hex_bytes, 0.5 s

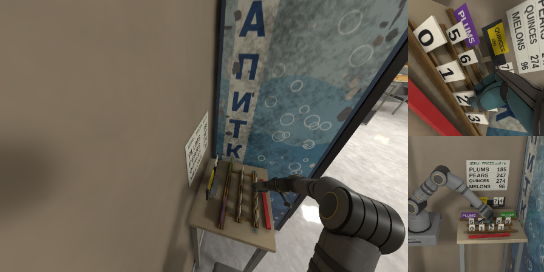R 283 648 432, 5 93 37, -96 -5 26, 1, tips 13 33 104, 17 47 105, 4 47 105. Base. Camera 709, 0 57 82, 100 0 0

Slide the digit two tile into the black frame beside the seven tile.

6799E04A07FA7D3803FF47FA7D381380581E8087FF80C803800800800
